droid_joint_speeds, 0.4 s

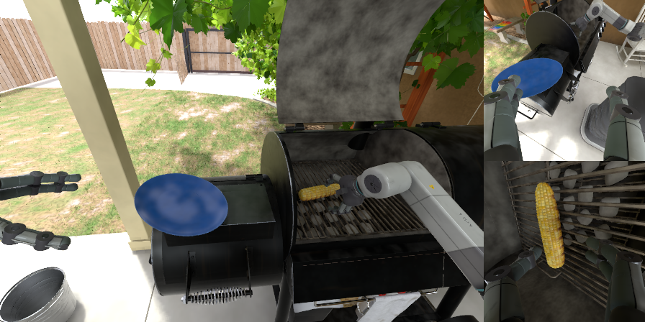R joints 30 50 -8 100 -130 75 7, 645 -378 978, 62 7 -78, -77 -8 -63, 68, tips 0 -44 145, 12 41 147, -12 41 147. L joints 15 57 23 121 -70 85 -124, 419 260 1210, 35 -78 -52, -92 -40 -3, 126, tips 0 75 145, 12 -74 147, -12 -74 147. Torso joints 264. Camera 146 -9 1462, 84 -9 -54, -10 -100 1

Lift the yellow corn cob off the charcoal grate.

[-0.14, 0.04, 0.21, -0.05, 0.18, -0.24, -0.28, 0.42, 0.000, 0.000, 0.000, 0.000, 0.000, 0.000, 0.000, 0.000, 0.000, 0.00, 0.00, 0.00, 0.00, 0.00, 0.00, 0.00, 0.00, 0.000, 0.000, 0.000, 0.000, 0.000, 0.000, 0.000, 0.000, 0.000, -0.001]
